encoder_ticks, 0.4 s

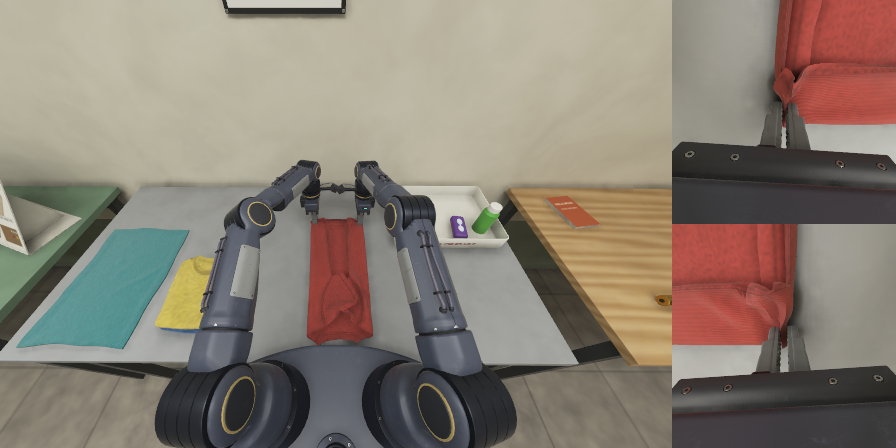R joints -11 79 -12 32 -5 80 -81, 648 -96 17, -14 4 -99, 99 2 -14, 8. L joints -3 81 24 30 -40 84 -69, 651 86 17, -14 -4 -99, -99 -2 14, 5. Torso joints 499. Base. Head 0 50. Camera 51 0 709, 64 0 -77, 0 -100 0
1920,2945,1913,2414,1993,2956,1129,8,2014,2968,2318,2394,1599,3004,1267,5,499,0,0,2048,2049,2617

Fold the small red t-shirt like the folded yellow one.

1901,2892,1910,2481,1987,2944,1139,2,2010,2925,2317,2442,1602,3010,1283,0,499,0,0,2048,2050,2615
